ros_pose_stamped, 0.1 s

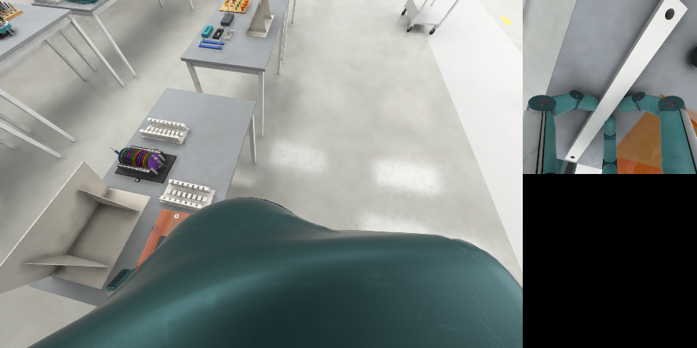R 101 443 799, 4 -2 -100, 88 -47 4, 27, tips 0 -27 136, 19 11 137, -14 8 138. Base. Camera 91 -18 1675, 44 -13 -89, -28 -96 0
pose: {position: {x: 0.1014, y: 0.4427, z: 0.7987}, orientation: {x: 0.857, y: 0.514, z: 0.012, w: 0.018}}
gripper: {position: 0.0270}
thumb: {thumb_x: 0.0000, thumb_y: -0.0271, thumb_z: 0.1361}
index: {index_x: 0.0187, index_y: 0.0108, index_z: 0.1366}
middle: {middle_x: -0.0144, middle_y: 0.0083, middle_z: 0.1375}
base: {forward: 0.0000, left: 0.0000, turn_left: 0.000}

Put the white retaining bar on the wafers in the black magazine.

pose: {position: {x: 0.1014, y: 0.4427, z: 0.7987}, orientation: {x: 0.857, y: 0.514, z: 0.013, w: 0.019}}
gripper: {position: 0.0103}
thumb: {thumb_x: 0.0000, thumb_y: -0.0214, thumb_z: 0.1347}
index: {index_x: 0.0137, index_y: 0.0078, index_z: 0.1336}
middle: {middle_x: -0.0089, middle_y: 0.0050, middle_z: 0.1337}
